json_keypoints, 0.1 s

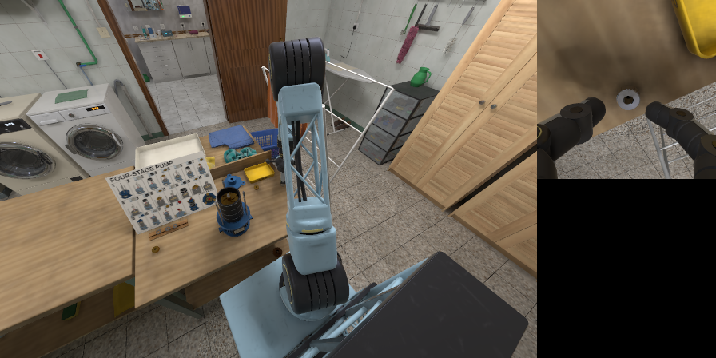R 584 -284 853, -1 0 -100, 81 -59 -1, 40, tips 0 -34 176, 30 124 158, 0 30 178, -30 125 157. Base. Camera 8 162 1632, 58 -35 -73, -51 -86 0
{"arm": {"points": [584.5, -283.8, 972.6, 559.3, -265.9, 852.8, 607.9, -301.3, 852.4], "thumb": [0.0, -33.6, 175.9], "index": [30.3, 123.9, 157.8], "middle": [0.0, 29.9, 178.1], "ring": [-30.3, 124.7, 157.0]}, "base": [0.0, 0.0, 0.000]}

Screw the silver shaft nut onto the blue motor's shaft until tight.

{"arm": {"points": [583.9, -285.9, 956.9, 559.0, -268.1, 837.1, 606.9, -303.0, 836.7], "thumb": [0.0, -31.7, 175.9], "index": [30.3, 124.7, 157.1], "middle": [0.0, 28.4, 178.2], "ring": [-30.3, 125.2, 156.8]}, "base": [0.2, 0.0, 0.000]}
